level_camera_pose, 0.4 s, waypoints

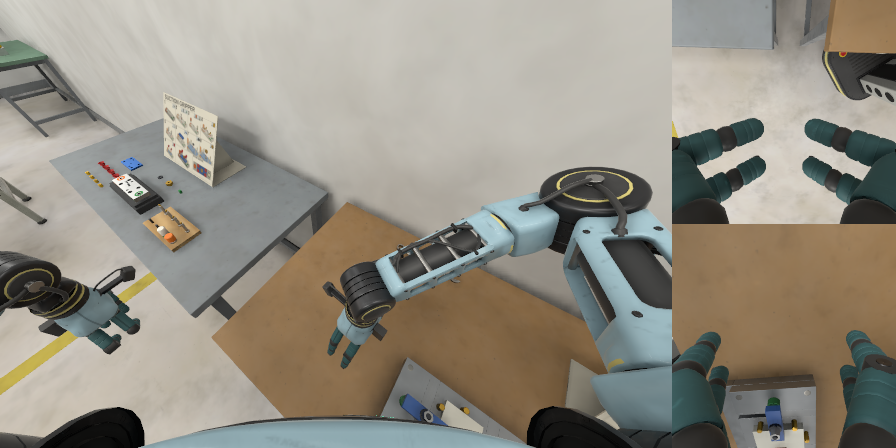R 47 541 139, 0 100 0, 66 0 76, 112, tips 18 -64 131, 19 64 132, -19 64 132, -19 -64 132. L -449 507 143, -1 100 0, 82 1 -58, 29, tips 19 23 109, 19 -23 109, -19 -23 109, -19 23 109. Base. Head 0 50. Camera 669, 0 76 65, 100 0 0
R512635285500600500566500576112t500500500i500500500m500500500r500500500 L388627286499600500582501442029t500500500i500500500m500500500r500500500 B500500500 E500500

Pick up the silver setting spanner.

R513635286500600500566500576092t500511500i500490499m500490499r500510499 L388627286499600500582501442030t500501500i500499500r500500499
